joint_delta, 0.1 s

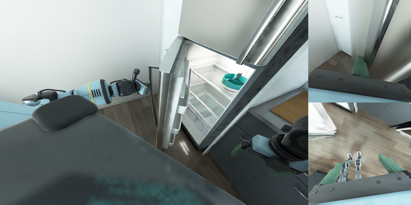R joints 70 45 -60 120 76 -107 68, 380 -206 1015, 0 0 -100, 0 -100 0, 110. L joints 41 68 -44 115 17 -40 -129, 552 370 1042, 91 -7 -41, -14 -98 -14, 0. Torso joints 510. Base. Head 32 45. Camera 93 44 1437, 60 37 -71, 53 -85 0

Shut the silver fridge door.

R500501500500500500500500 L526441479522484447481500 B500500500 E500500
